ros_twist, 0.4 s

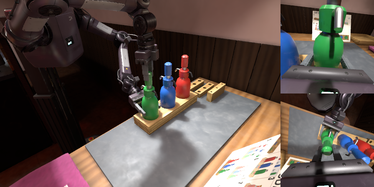R 529 -183 280, 1 0 -100, 38 93 0, 32. L 533 -186 103, 63 -75 -20, -77 -64 0, 80. Base. Camera 582 -803 585, -13 84 -53, 99 10 -8

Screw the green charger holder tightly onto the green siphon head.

right_twist: {linear: {x: -0.001, y: -0.001, z: 0.000}, angular: {x: 0.02, y: 0.00, z: 0.00}}
right_gripper: {position: 0.056}
left_twist: {linear: {x: -0.001, y: 0.001, z: 0.000}, angular: {x: 0.00, y: -0.01, z: -0.01}}
left_gripper: {position: 0.104}
cmd_vel: {linear: {x: 0.000, y: 0.000}, angular: {z: 0.000}}
